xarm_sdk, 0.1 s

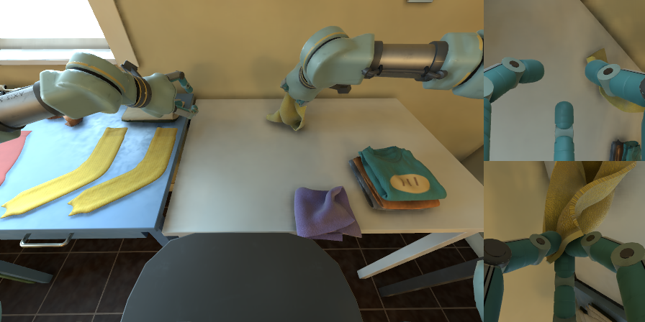R 632 -159 997, 74 -4 -67, -46 69 -56, 2, tips 0 -11 145, 6 5 144, -7 5 144. L 576 151 1001, 74 -36 -57, 52 -24 82, 40, tips 0 28 146, 24 -14 146, -24 -14 147. Base. Head 0 49. Camera 104 0 1291, 66 0 -75, 0 -100 0
right.set_servo_cartesian([632.1, -159.1, 996.8, -140.1, 29.4, -123.7])
right.set_gripper_position(12)
right.move_thumb(0.0, -11.0, 145.0)
right.move_index(5.6, 5.2, 144.1)
right.move_middle(-7.2, 4.5, 144.1)
left.set_servo_cartesian([576.0, 150.7, 1001.2, 124.8, 0.3, 64.5])
left.set_gripper_position(240)
left.move_thumb(0.0, 28.3, 146.3)
left.move_index(24.4, -13.8, 146.5)
left.move_middle(-24.1, -14.2, 146.6)
base.move(0.0, 0.0, 0.0)
head.move(-0.1, 48.7)

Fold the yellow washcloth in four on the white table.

right.set_servo_cartesian([608.6, -142.3, 1041.7, -134.9, 23.9, -112.9])
right.set_gripper_position(0)
right.move_thumb(0.0, -1.0, 139.9)
right.move_index(-4.9, -2.9, 136.9)
right.move_middle(3.6, -2.3, 137.0)
left.set_servo_cartesian([576.0, 150.4, 1000.9, 124.9, 0.3, 64.6])
left.set_gripper_position(241)
left.move_thumb(0.0, 27.8, 145.9)
left.move_index(24.6, -13.7, 146.7)
left.move_middle(-24.3, -14.2, 146.7)
head.move(-0.1, 48.6)
